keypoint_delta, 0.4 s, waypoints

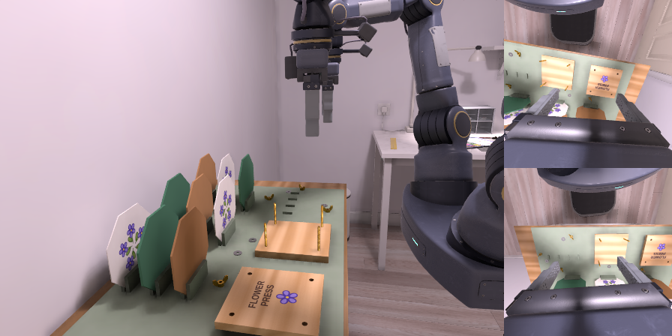R 179 125 877, 0 100 0, -16 0 -99, 110. L 101 103 617, 0 100 0, -16 0 -99, 110. Base. Camera 1252, -1 28 96, 100 5 0

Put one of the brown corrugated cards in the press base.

R500500500499501500499500500 L500500500499500500499501500 B535560458
